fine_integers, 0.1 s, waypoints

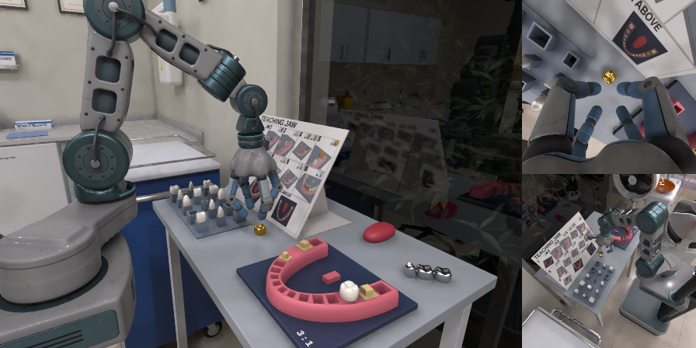R 475 81 76, 7 1 -100, -5 -100 -2, 44, tips 0 -31 157, 31 0 157, 0 32 158, -31 0 157. Base. Camera 143 -542 383, 46 83 -30, 87 -49 0
47451,8131,7590,-31234,729,-1127,4441,0,-3141,15711,3127,0,15718,0,3199,15758,-3124,0,15714,0,0,0

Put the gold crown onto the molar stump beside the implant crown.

49296,9395,5590,-31230,714,-1123,4473,0,-3139,15686,3188,0,15715,0,3182,15788,-3152,0,15742,2,1,0
